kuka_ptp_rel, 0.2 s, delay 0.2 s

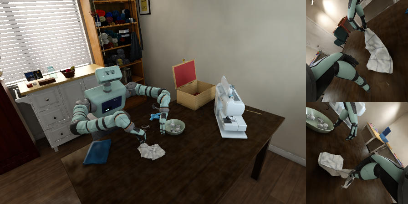R joints 105 52 -60 77 108 -78 29, 698 -91 155, 0 0 -100, 75 67 0, 0, tips 14 39 104, 16 50 105, 5 42 105. L joints 98 50 -49 78 105 -84 26, 694 96 141, 0 0 -100, -70 72 0, 63, tips 12 0 105, 18 -75 105, 3 -76 105. Torso joints 78. Base. Camera 1388 -509 845, -70 54 -47, 65 76 -8

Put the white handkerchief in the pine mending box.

R: PTP_REL {A1 -0.20, A2 -0.14, A3 -0.06, A4 0.02, A5 -0.30, A6 0.26, A7 -0.01}
R: GRIP(0.4)
L: PTP_REL {A1 -1.63, A2 -0.97, A3 -0.43, A4 1.24, A5 -1.86, A6 1.65, A7 0.02}
L: GRIP(43.7)
L: SET_thumb({thumb_x -0.3, thumb_y -4.3, thumb_z -0.3})
